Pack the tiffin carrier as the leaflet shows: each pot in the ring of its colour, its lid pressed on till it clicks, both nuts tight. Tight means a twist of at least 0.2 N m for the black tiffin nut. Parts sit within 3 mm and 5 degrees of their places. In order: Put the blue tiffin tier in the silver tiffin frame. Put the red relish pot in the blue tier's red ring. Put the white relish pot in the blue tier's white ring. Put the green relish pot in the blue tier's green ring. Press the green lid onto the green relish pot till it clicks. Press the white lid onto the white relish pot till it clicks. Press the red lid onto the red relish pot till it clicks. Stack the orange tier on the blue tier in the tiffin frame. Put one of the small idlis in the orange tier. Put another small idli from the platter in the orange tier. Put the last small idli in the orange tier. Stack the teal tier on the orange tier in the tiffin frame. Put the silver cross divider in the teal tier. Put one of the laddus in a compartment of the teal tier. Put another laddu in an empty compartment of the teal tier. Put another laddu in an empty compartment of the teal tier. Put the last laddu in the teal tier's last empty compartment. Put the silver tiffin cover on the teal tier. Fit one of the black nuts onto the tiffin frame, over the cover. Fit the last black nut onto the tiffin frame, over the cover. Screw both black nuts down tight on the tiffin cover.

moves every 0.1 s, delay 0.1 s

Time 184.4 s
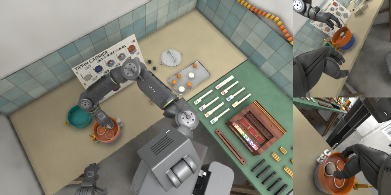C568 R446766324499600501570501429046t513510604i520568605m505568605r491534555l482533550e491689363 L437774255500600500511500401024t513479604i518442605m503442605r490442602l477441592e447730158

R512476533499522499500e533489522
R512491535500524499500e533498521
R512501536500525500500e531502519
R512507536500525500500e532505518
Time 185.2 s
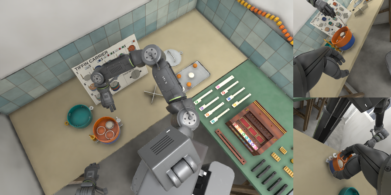C568 R453761347500600500525500403046t513510604i520568605m505568605r491534555l482533550e513688375 L437774256500600500511500401024t513479604i518442605m503442605r490442602l477441592e447730158

R512510536500525500500e531513511
R512510536500525500500e530511509
R512510535500525500500e529514508
R513510535500524500500e529511506
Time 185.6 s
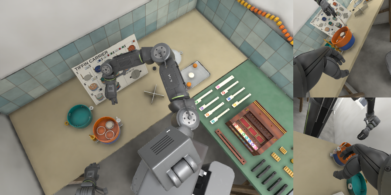C568 R456765359500600499496499400046t513510604i520568605m505568605r491534555l482533550e523693379 L437774256500600500511500401024t513479604i518442605m503442605r490442602l477441592e447730159

R512510535501524500500e526510505
R512510535501524500500e525509504
R512509535501524500500e524511503 Le500500500
R512510535500524500500
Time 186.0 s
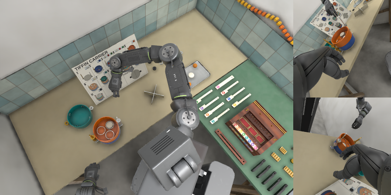C568 R460768371500600500469500405046t513510604i520568605m505568605r491534555l482533550e532696380 L437774256500600500511500401024t513479604i518442605m503442605r490442602l477441592e447730159

R512509536500525500500
R512510535500524500500
R512509534501524500500
R511508530501521500500
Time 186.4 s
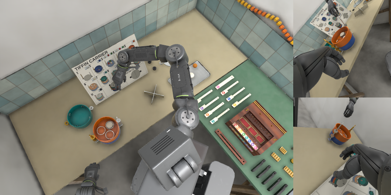C568 R464772382500600499445499417046t513510604i520568605m505568605r491534555l482533550e538699381 L437774256500600500511500401024t513479604i518442605m503442605r490442602l477441592e447730159

R509506523501517500500
R506504515500511501500
hold
hold
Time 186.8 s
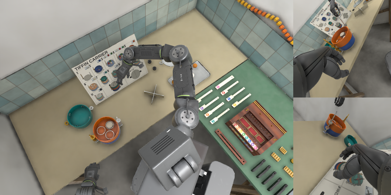C568 R466774390500600499430499428046t513510604i520568605m505568605r491534555l482533550e542700381 L437774256500600500511500401024t513479604i518442605m503442605r490442602l477441592e447730159

R501499500501501500500
hold
R501499499
R501499499500500500500
